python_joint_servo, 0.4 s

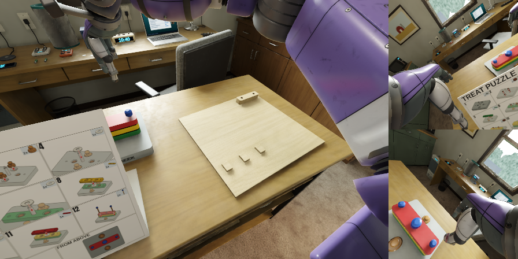R joints 141 22 -99 78 82 -64 46, 648 -24 241, 0 1 -100, 97 25 0, 30, tips 15 15 124, 15 78 126, 7 44 74, -10 40 66. L joints 141 82 -69 105 89 -95 23, 453 398 347, 0 0 -100, -100 0 0, 96, tips 15 12 123, 21 -106 124, 4 -106 125, -13 -107 122. Torso joints 360. Base. Head -27 45. Camera 178 -37 441, 62 -32 -71, -46 -89 0
right.servo_j([2.456, 0.392, -1.733, 1.369, 1.439, -1.122, 0.800])
right.gripper.move(0.030)
right.move_thumb(0.015, 0.015, 0.124)
right.move_index(0.015, 0.078, 0.126)
right.move_middle(0.007, 0.044, 0.074)
right.move_ring(-0.010, 0.040, 0.066)
left.servo_j([2.468, 1.424, -1.200, 1.831, 1.550, -1.658, 0.399])
left.gripper.move(0.096)
left.move_thumb(0.015, 0.012, 0.123)
left.move_index(0.021, -0.106, 0.124)
left.move_middle(0.004, -0.106, 0.125)
left.move_ring(-0.013, -0.107, 0.122)
torso.move(0.360)
base.move(0.000, 0.000, 0.000)
head.move(-0.477, 0.793)

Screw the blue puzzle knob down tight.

right.servo_j([2.461, 0.391, -1.746, 1.373, 1.439, -1.118, 0.814])
right.gripper.move(0.031)
left.servo_j([2.469, 1.424, -1.200, 1.831, 1.550, -1.659, 0.399])
